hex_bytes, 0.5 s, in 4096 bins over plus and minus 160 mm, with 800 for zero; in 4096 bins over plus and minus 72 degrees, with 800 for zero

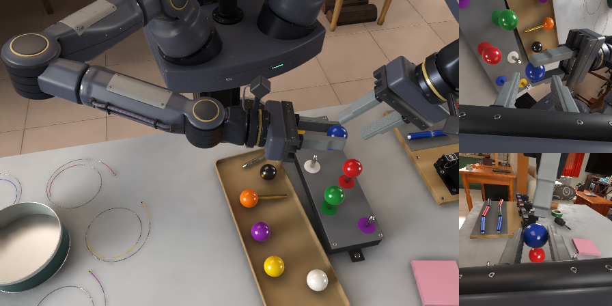R 180 503 416, 99 10 -4, -1 -20 -98, 34. L 208 468 411, -58 81 12, -80 -59 11, 45. Camera 664, 0 80 60, 100 0 0

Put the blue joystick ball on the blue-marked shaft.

800800800800800800FFF7F38059D28098007CA983
